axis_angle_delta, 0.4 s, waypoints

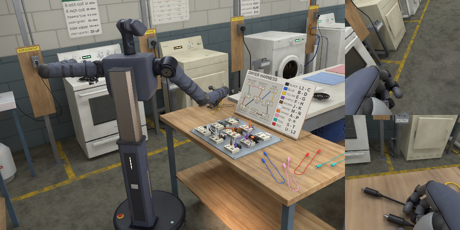R 572 -389 -5, -8 49 -87, 99 17 0, 14, tips 17 27 106, 17 67 108, 7 44 74, -10 40 66, -21 39 60. L 319 432 271, -6 -33 -94, -99 17 0, 13, tips 17 -27 106, 18 -67 108, 6 -44 74, -10 -40 66, -21 -39 60. Base. Camera -1631 -723 865, 89 26 -38, 25 -97 -8

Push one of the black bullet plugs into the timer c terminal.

right position: 0.0 0.3 -0.7; gripper: 1.0; thumb: 0.1 0.4 0.0; index: 0.1 -0.4 0.0; middle: 0.0 0.0 0.0; ring: 0.0 0.0 -0.1; little: 0.0 0.0 0.0
left position: 0.0 0.0 0.0; thumb: 0.0 0.0 0.0; index: 0.0 0.0 0.0; middle: 0.0 0.0 0.0; ring: 0.0 0.0 -0.1; little: 0.1 0.0 0.0
base: 0.0 0.0 0.0
